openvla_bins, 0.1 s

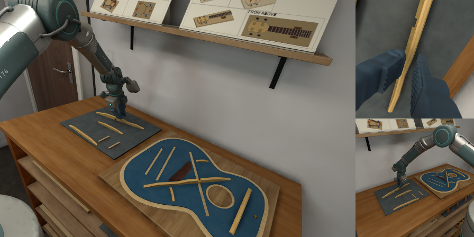R -299 -21 978, -2 69 72, 37 -67 64, 14. Base. Camera 548, 14 -87 -47

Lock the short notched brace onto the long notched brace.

125 128 132 127 129 129 38 128 128 128
